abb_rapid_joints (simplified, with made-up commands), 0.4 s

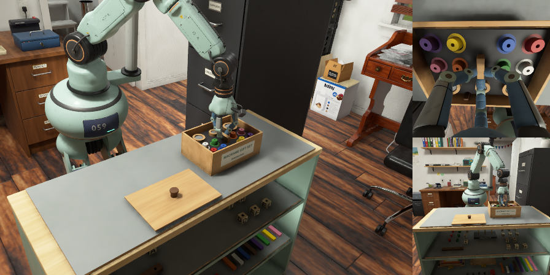R joints -30 36 91 -4 43 149, 463 288 896, 3 4 -100, -44 -90 -5, 11, tips 0 -15 146, 12 6 146, -11 5 145. Torso joints 267. Base. Camera 1250 -403 1506, -67 53 -52, 59 81 6
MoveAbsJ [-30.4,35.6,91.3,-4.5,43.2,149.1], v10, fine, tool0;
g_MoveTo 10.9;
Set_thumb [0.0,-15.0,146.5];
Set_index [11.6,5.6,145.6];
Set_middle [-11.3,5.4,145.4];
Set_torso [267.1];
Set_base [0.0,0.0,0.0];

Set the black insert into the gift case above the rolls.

MoveAbsJ [-30.4,36.0,91.3,-4.5,42.7,149.1], v10, fine, tool0;
g_MoveTo 18.4;
Set_thumb [0.0,-19.8,147.0];
Set_index [15.7,7.7,146.0];
Set_middle [-15.2,7.8,145.7];
Set_base [0.0,0.1,0.0];
